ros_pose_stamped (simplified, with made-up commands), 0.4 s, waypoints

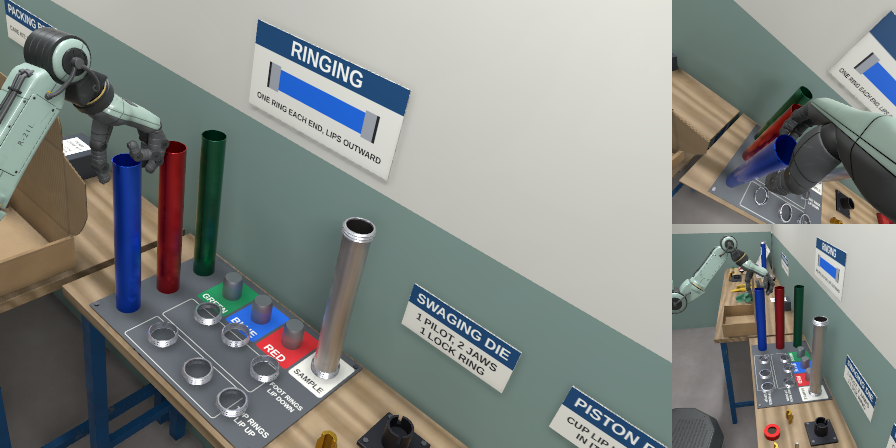R 553 191 336, -1 -1 -100, 98 17 -1, 67, tips 19 13 149, 31 100 150, 8 99 150, -13 48 80. Camera 150 -728 918, 61 57 -55, 76 -63 18
pose: {position: {x: 0.5529, y: 0.1907, z: 0.3360}, orientation: {x: 0.643, y: 0.766, z: -0.006, w: 0.001}}
gripper: {position: 0.0670}
thumb: {thumb_x: 0.0194, thumb_y: 0.0132, thumb_z: 0.1488}
index: {index_x: 0.0309, index_y: 0.0995, index_z: 0.1500}
middle: {middle_x: 0.0081, middle_y: 0.0992, middle_z: 0.1499}
ring: {ring_x: -0.0134, ring_y: 0.0485, ring_z: 0.0799}

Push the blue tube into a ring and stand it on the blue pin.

pose: {position: {x: 0.5530, y: 0.1909, z: 0.3359}, orientation: {x: 0.643, y: 0.766, z: -0.005, w: 0.002}}
gripper: {position: 0.0475}
thumb: {thumb_x: 0.0195, thumb_y: 0.0243, thumb_z: 0.1488}
index: {index_x: 0.0309, index_y: 0.0882, index_z: 0.1501}
middle: {middle_x: 0.0081, middle_y: 0.0879, middle_z: 0.1499}
ring: {ring_x: -0.0134, ring_y: 0.0485, ring_z: 0.0800}
